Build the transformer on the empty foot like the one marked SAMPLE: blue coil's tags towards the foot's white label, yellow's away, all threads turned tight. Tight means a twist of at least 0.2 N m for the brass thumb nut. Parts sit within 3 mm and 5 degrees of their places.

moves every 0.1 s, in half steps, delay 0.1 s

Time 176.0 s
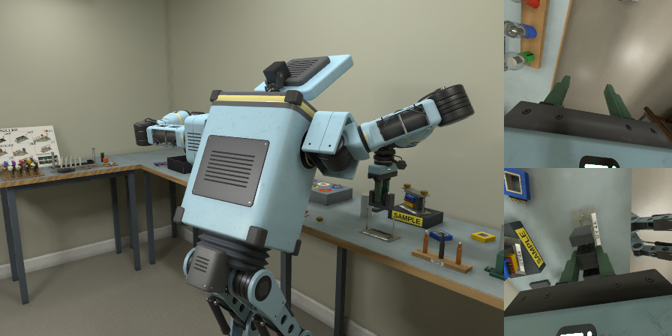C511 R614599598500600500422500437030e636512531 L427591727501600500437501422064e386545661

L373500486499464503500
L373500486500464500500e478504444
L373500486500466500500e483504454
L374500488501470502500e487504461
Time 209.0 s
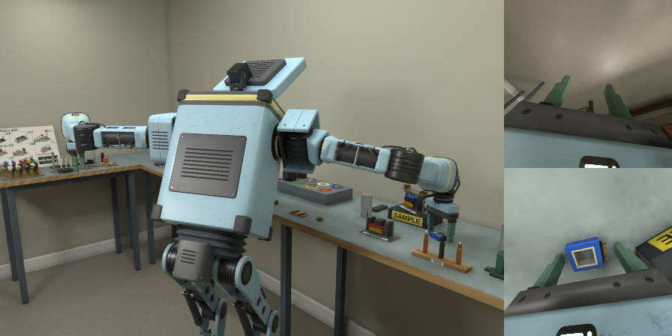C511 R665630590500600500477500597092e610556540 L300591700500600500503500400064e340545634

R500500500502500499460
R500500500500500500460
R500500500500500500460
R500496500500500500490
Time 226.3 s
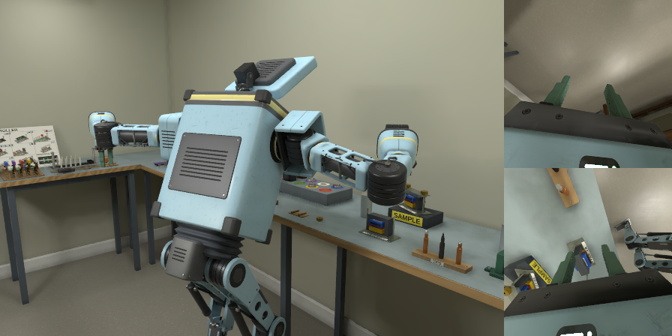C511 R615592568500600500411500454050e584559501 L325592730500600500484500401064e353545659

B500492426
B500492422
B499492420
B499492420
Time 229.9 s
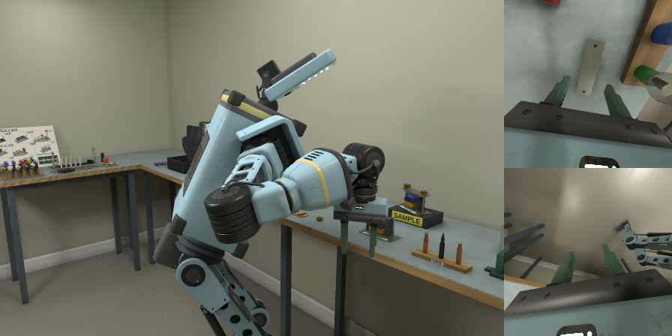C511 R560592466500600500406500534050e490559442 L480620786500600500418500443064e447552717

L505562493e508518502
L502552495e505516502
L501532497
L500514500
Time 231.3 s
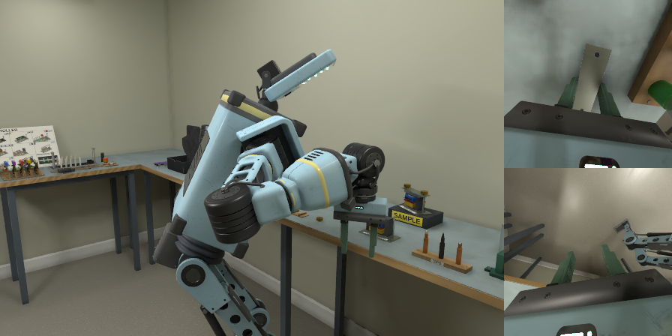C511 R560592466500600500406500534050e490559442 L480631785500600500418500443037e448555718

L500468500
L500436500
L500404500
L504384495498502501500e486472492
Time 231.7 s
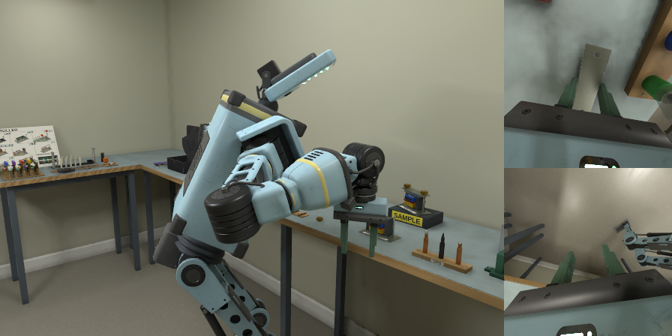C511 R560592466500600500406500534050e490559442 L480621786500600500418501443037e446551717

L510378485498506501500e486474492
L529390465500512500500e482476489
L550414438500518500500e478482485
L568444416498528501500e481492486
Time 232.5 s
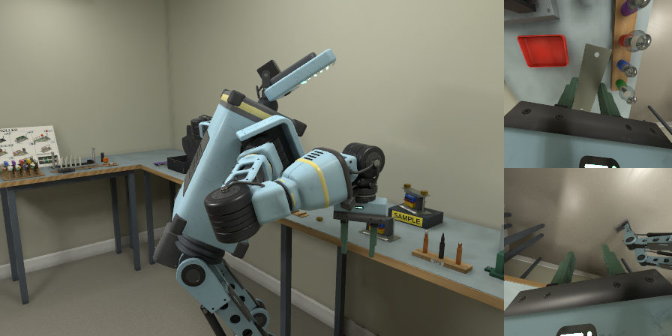C511 R560592466500600500406500534050e490559442 L499591762500600501404500471037e440546713

L584502396499558498500e522502515
L585502397497558499500e531502522
L585502397497560499500e541502528
L584502396497560499500e553500532
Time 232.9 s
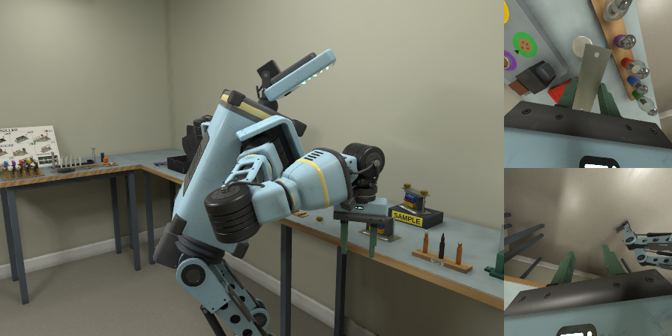C511 R560592466500600500406500534050e490559442 L516591740500600501401499512037e444546716

L584502396497558499500e563498535
L583498398499558498500e581496537
L583500398500558500500
L582500397500558500500
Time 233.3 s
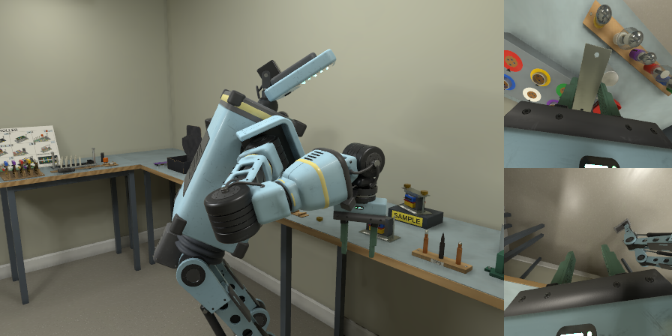C511 R560592466500600500406500534050e490559442 L536591715500600501419500558037e463545725

L582500397497558499500
L581498399497558499500
L581500399500558500500
L581500399500558500500
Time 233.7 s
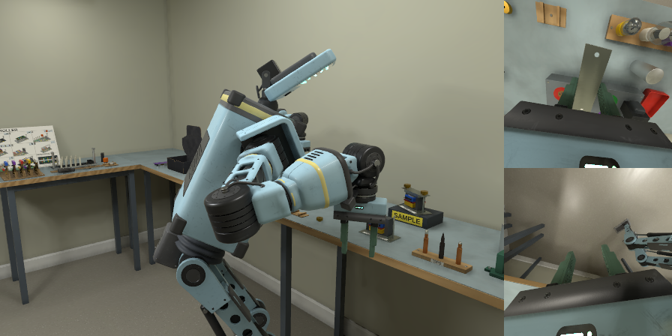C511 R560592466500600500406500534050e490559442 L554591693500600500451500587037e490544730

L581500399499558498500e640494483
L581500399499556498500e637488471
L581500399499556498500
L579500400498558501500
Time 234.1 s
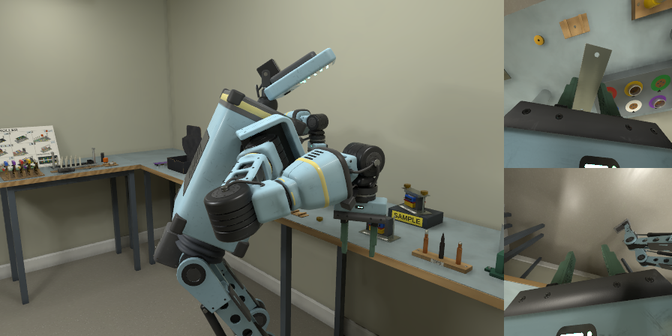C511 R560592466500600500406500534050e490559442 L571591670500600500493500600037e521543724

L581496399500558500500
L581498399499556498500
L581500399499558498500e603494422
L581500399499556498500e595492412
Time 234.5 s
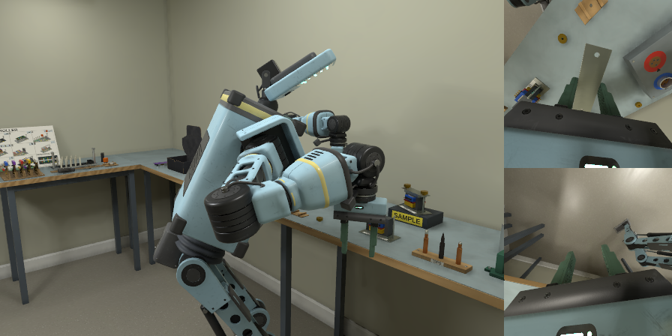C511 R560592466500600500406500534050e490559442 L587591651500600500531500595037e541543713

L581498399499552498500e587496405
L581498399499546498500e578498399
L582504401500538500500e568500396
L580510402499530498500e561502388
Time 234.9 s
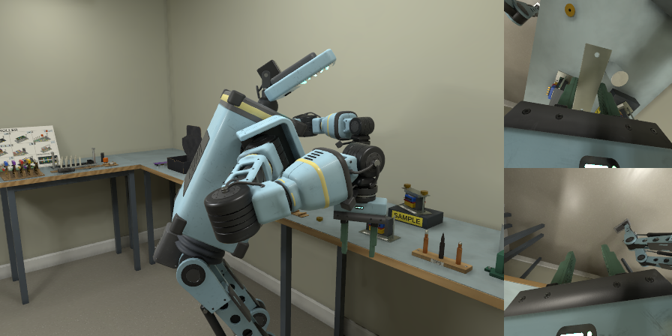C511 R560592466500600500406500534050e490559442 L606591626499600500568501573037e564542686

L580520405499522498500e550508385
L567536419501512497500e536516397
L548548443501506497500e521524424
L529550470e511524455
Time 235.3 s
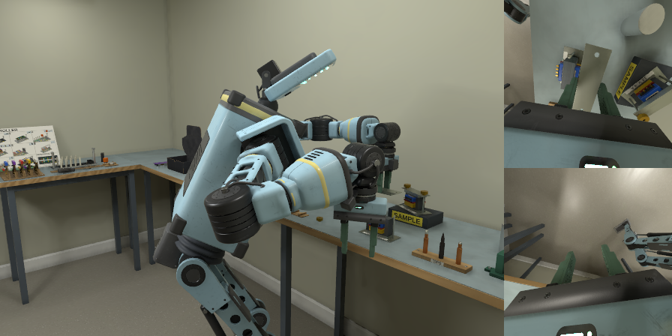C511 R560592465500600500406500534050e490559442 L621597606499600500578500563037e572545664

L515538489
L506524499
L502512499
L500508500
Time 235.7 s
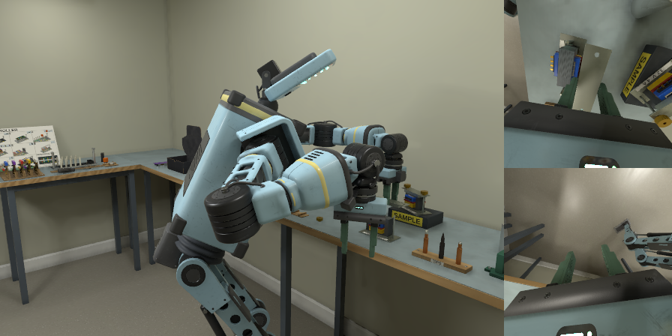C511 R560592466500600500406500534050e490559442 L624604604500600500578500562037e572548661

hold
L499502503
hold
hold
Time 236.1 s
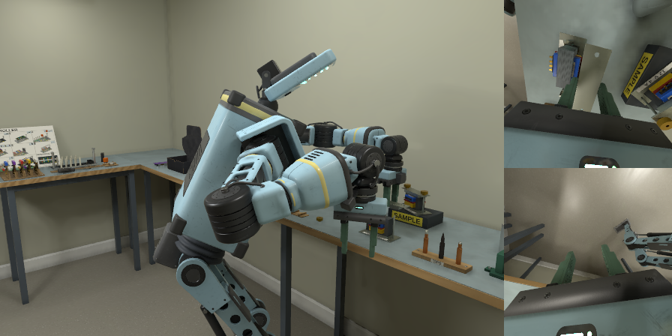C511 R560592466500600500406500534050e490559442 L624605604500600500578500562037e572549661

hold
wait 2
L489500492
L478500485
L466498476
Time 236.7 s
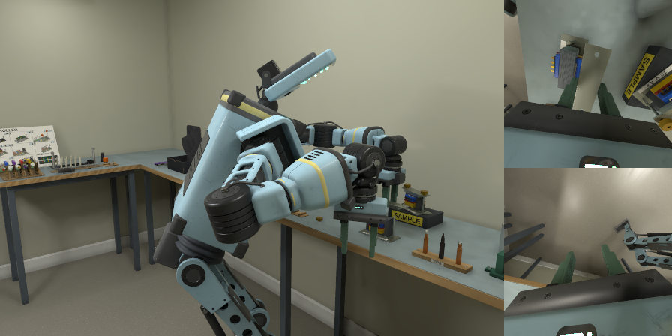C511 R560592466500600500406500534050e490559442 L622605603500600500578500562037e572549661

L458498471
L462500473
L472500479
L487506489
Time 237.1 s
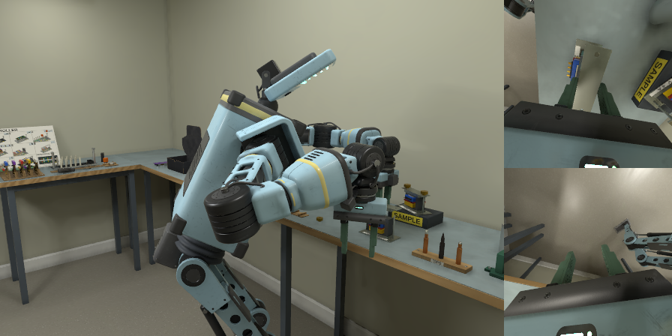C511 R560592466500600500406500534050e490559442 L615605597500600500578499563037e572549662

L495512496
L500516500
L500516500
L500516500
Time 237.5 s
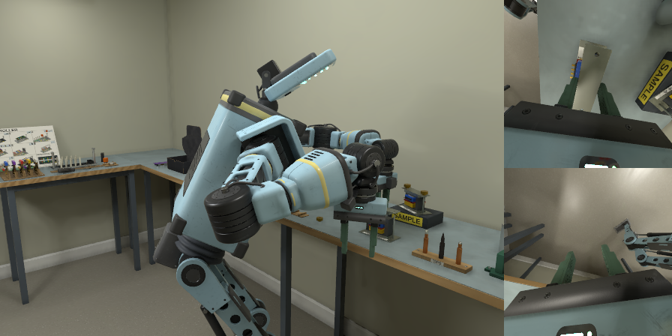C511 R560592466500600500406500534050e490559442 L613608596500600500578500563037e572551662

L500516500
L500518500e500504500
L500520500e500504500
L500518500e498506501
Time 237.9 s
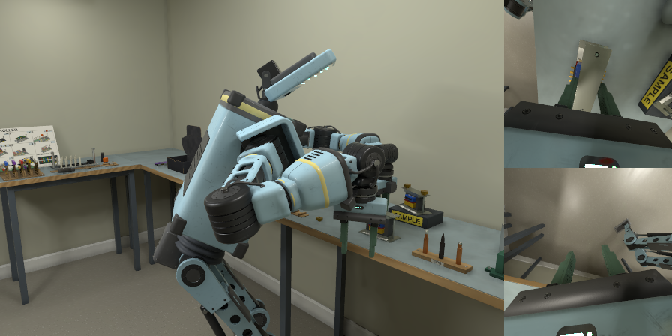C511 R560592466500600500406500534050e490559442 L613612596500600500578500563037e572553661

L500516500
L500510500
hold
hold
L500502500500498500520
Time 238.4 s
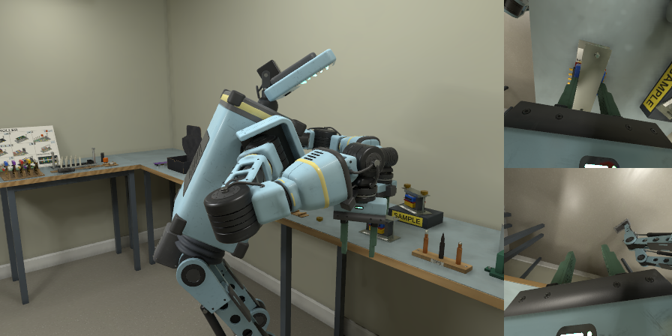C511 R560592466500600500406500534050e490559442 L613614596500600500578500563037e572554661

hold
L500502500500500500500
hold
hold
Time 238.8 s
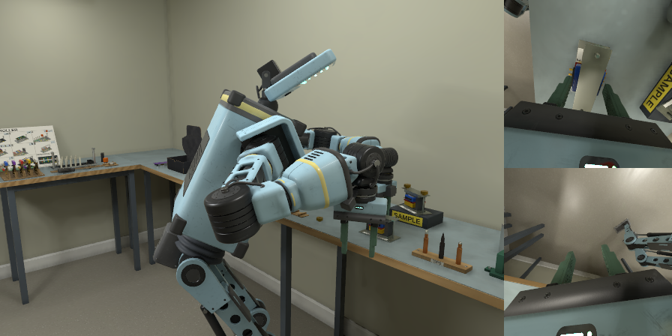C511 R560592466500600500406500534050e490559442 L613615596500600500578500563057e572554661

hold
L500490500
L500470500
L498442501500498500500
L496412505500492500500
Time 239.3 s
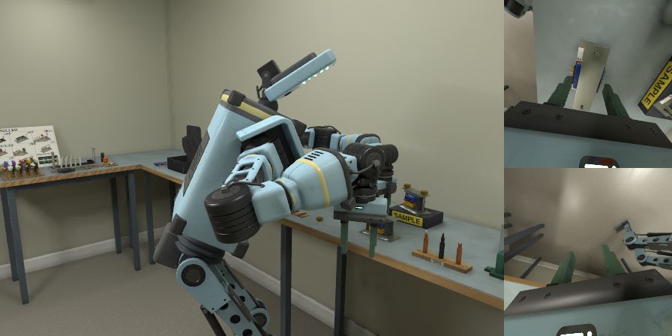C511 R560592466500600500406500534050e490559442 L613610596500600500578500563057e572553661

L476408523500482500500e493450536
L444430547500468500500e482460570
L420458570500458500500e471478595
L409478579499452503500e462490599
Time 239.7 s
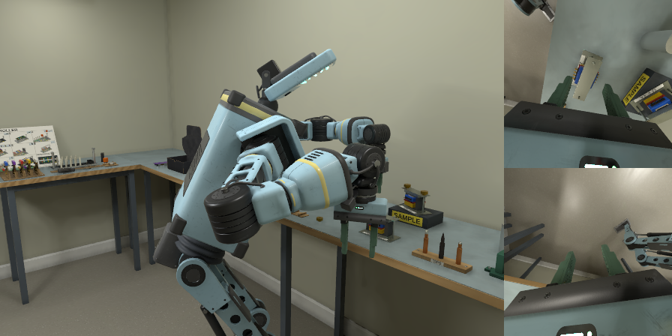C511 R560592466500600500406500534050e490559442 L603593605501600500562499578057e568543675

L404492582499450503500
L404500582501452502500
L405512581501452502500
L406526578501450502500
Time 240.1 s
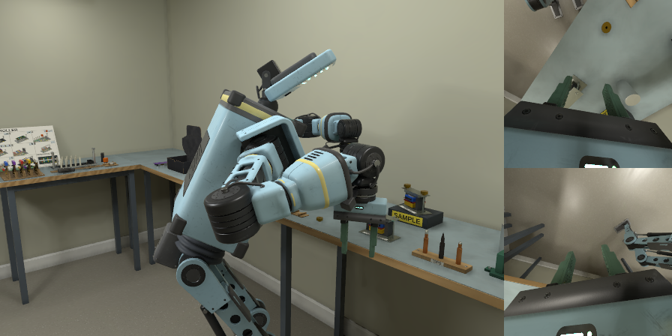C511 R560592466500600500406500534050e490559442 L583592623501600500530500595057e557543696

L416548570499454503500
L431574557499464503500e439532562
L453582538501476502500
L475572521500488500500
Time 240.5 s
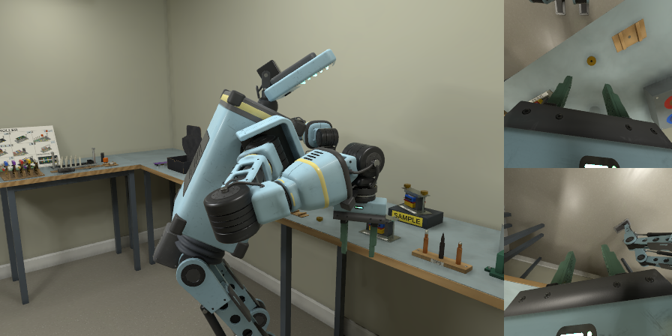C511 R560592466500600500406500534050e490559442 L568606636500600500503500600057e544550709

L491554508500496500500
L497534502
L500520500
L500512500
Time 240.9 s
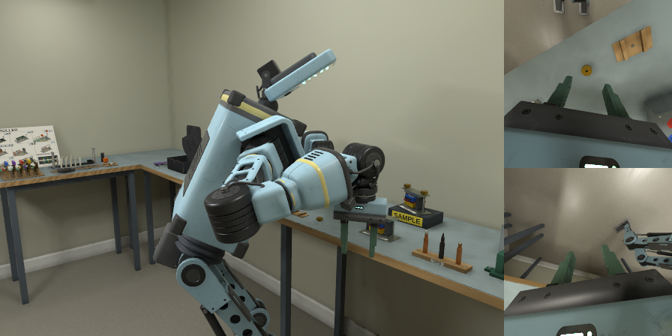C511 R560592466500600500406500534050e490559442 L567614637500600500501500600057e543554710

hold
hold
L500500500
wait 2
L499518498500500500490
L495536496
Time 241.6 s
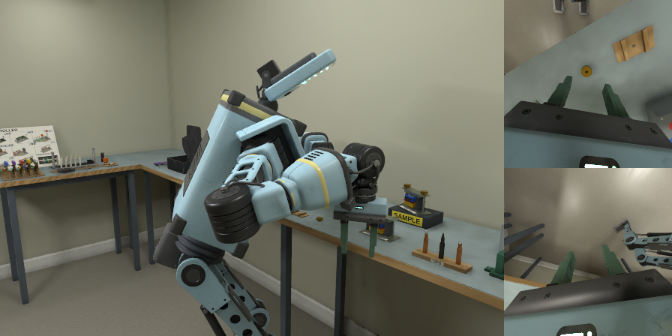C511 R560592466500600500406500534050e490559442 L567615637500600500501500600057e543555710

L494554494
L495562496
L496552497e502522495
L500530500
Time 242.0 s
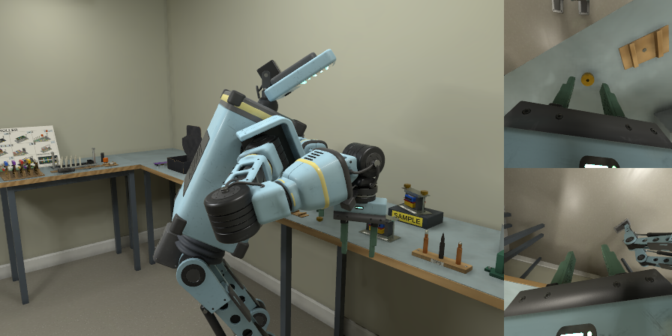C511 R560592466500600500406500534050e490559442 L565627636500600500501500600047e543562709

L502512499
L500504500
hold
hold
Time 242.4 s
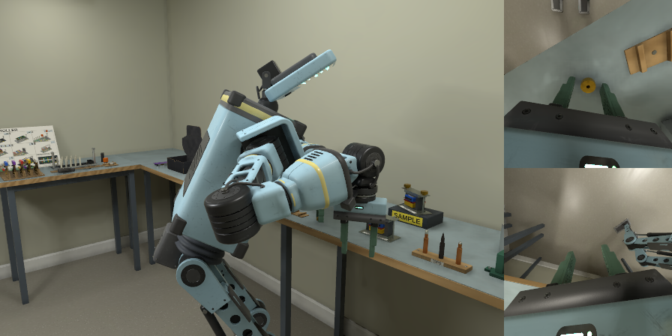C511 R560592466500600500406500534050e490560442 L566630636500600500501500600047e543562709

L500500500500500500460
L500500500500500500460
L500500500500500500460
L500500500500500500471
